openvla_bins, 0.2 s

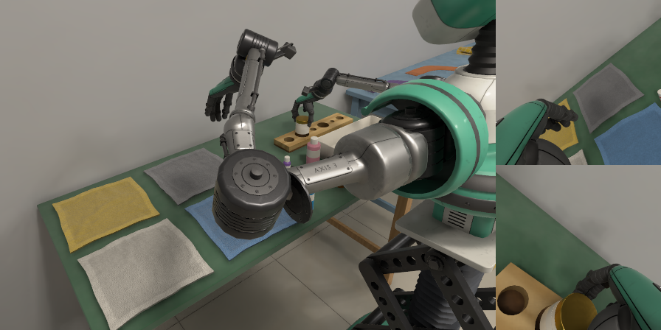R 220 -176 1423, 4 85 53, -61 -40 68, 49, tips 15 14 124, 24 79 125, 7 78 125, -10 43 56, -22 42 51. L -28 -102 856, 4 85 52, 62 39 -68, 96, tips 15 12 123, 21 -106 124, 4 -106 125, -13 -107 122, -28 -104 102. Base. Camera 694, -4 -85 -53

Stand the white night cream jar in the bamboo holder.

128 130 128 128 128 128 91 128 128 128 128 128 128 128 128 128 128 128 128 128 128 128 128 128 128 128 128 128 255 128 128 128 128 128 128 128 128 128 128 128 128 128 128 128 128 128 128
